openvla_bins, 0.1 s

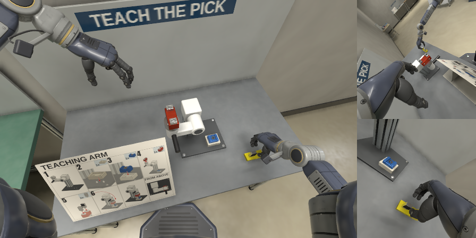R 349 135 742, 0 54 84, -23 -82 53, 32, tips 15 24 124, 24 70 125, 6 70 125, -10 40 66, -21 39 60. L -199 -109 494, 0 54 84, -100 0 0, 87, tips 15 4 125, 24 -97 126, 6 -98 125, -10 -40 66, -21 -39 60. Base. Head 0 57. Camera 790, 0 -54 -84

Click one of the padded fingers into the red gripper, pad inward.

128 129 130 128 128 128 85 128 128 128 128 128 128 128 128 128 128 128 128 128 128 128 128 128 128 128 128 128 230 128 128 128 128 128 128 128 128 128 128 128 128 128 128 128 128 128 128 128 128
